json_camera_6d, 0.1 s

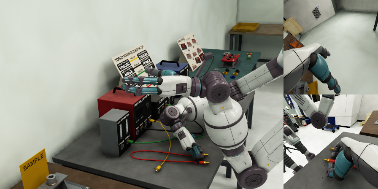R 293 297 1621, 65 72 26, -5 38 -92, 11, tips 24 35 132, 26 78 134, 9 54 91. L -9 -58 1079, -87 -23 44, 49 -32 81, 119, tips 21 14 152, 30 -130 154, 6 -130 154. Base. Camera 881, -4 -93 -36
{"right": {"position": [0.293, 0.297, 1.621], "rotation": [0.761, -0.582, -0.288, -0.055, 0.385, -0.921], "gripper": 0.011, "thumb": [0.024, 0.035, 0.132], "index": [0.026, 0.078, 0.134], "middle": [0.009, 0.054, 0.091]}, "left": {"position": [-0.009, -0.058, 1.079], "rotation": [0.049, -0.920, -0.388, 0.491, -0.316, 0.812], "gripper": 0.119, "thumb": [0.021, 0.014, 0.152], "index": [0.030, -0.130, 0.154], "middle": [0.006, -0.130, 0.154]}, "base": [0.000, 0.000, 0.000]}

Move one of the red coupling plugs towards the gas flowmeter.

{"right": {"position": [0.293, 0.307, 1.625], "rotation": [0.761, -0.581, -0.289, -0.055, 0.386, -0.921], "gripper": 0.014, "thumb": [0.024, 0.034, 0.133], "index": [0.026, 0.083, 0.135], "middle": [0.009, 0.054, 0.093]}, "left": {"position": [-0.009, -0.058, 1.079], "rotation": [0.050, -0.920, -0.388, 0.491, -0.316, 0.812], "gripper": 0.119, "thumb": [0.021, 0.013, 0.152], "index": [0.030, -0.130, 0.154], "middle": [0.006, -0.130, 0.154]}, "base": [0.000, 0.000, 0.000]}
